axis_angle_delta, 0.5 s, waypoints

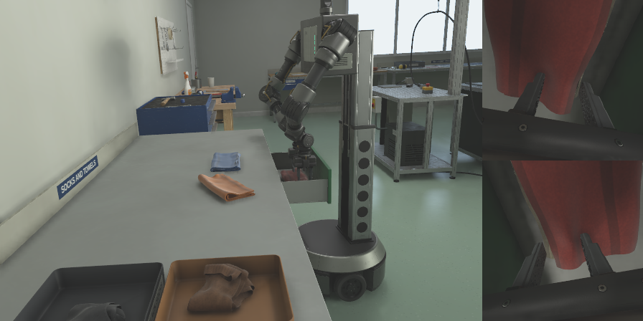R 179 -75 649, 0 0 -100, 100 -10 0, 48. L 197 98 649, 0 0 -100, -100 10 0, 48. Base. Camera 749 2006 1321, -11 -96 -27, -99 13 -5

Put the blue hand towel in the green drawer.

right position: 0.0 0.0 0.9; rotation: 0.01 -0.99 -0.14 0.9
left position: 0.1 -0.1 0.9; rotation: -0.35 -0.93 -0.15 0.9
base: 0.0 0.0 0.1
